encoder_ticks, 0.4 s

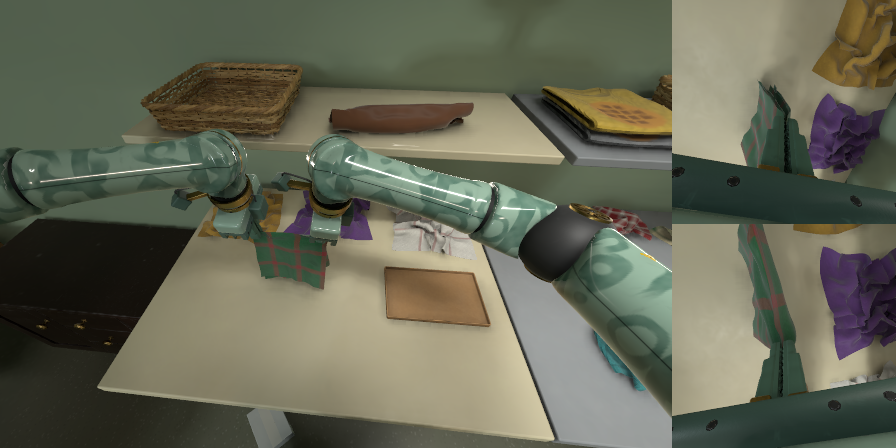R joints 80 5 -79 85 95 -103 18, 491 73 1001, 23 17 -96, 97 1 23, 2. L joints 92 48 -94 111 101 -94 4, 489 212 1000, 24 0 -97, 97 0 24, 3. Torso joints 368. Base. Head 6 46. Camera 136 8 1406, 69 7 -72, 10 -100 0
2958,2100,1147,3021,3128,876,2255,2,3092,2596,983,3315,3196,975,2089,3,368,0,0,2048,2112,2569

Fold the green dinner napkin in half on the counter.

2947,2094,1146,2993,3045,915,2214,2,3071,2587,991,3286,3114,1019,2064,3,368,0,0,2048,2112,2570
